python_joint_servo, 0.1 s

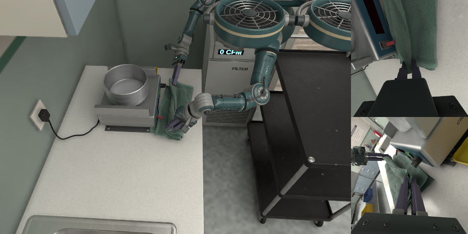R joints 89 -8 -133 64 -111 -17 90, 395 208 956, 19 89 -42, 50 -46 -74, 6. L joints 16 62 9 74 73 -77 -121, 393 476 961, 53 -12 -84, -82 18 -54, 9. Torso joints 583. Camera 338 1072 1796, 4 -62 -79, -100 -5 0
right.servo_j([1.553, -0.142, -2.326, 1.117, -1.933, -0.305, 1.565])
right.gripper.move(0.006)
left.servo_j([0.277, 1.089, 0.160, 1.299, 1.268, -1.352, -2.110])
left.gripper.move(0.009)
torso.move(0.583)

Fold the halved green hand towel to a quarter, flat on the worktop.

right.servo_j([1.553, -0.139, -2.322, 1.123, -1.926, -0.296, 1.556])
right.gripper.move(0.007)
left.servo_j([0.283, 1.090, 0.154, 1.298, 1.264, -1.354, -2.109])
left.gripper.move(0.007)
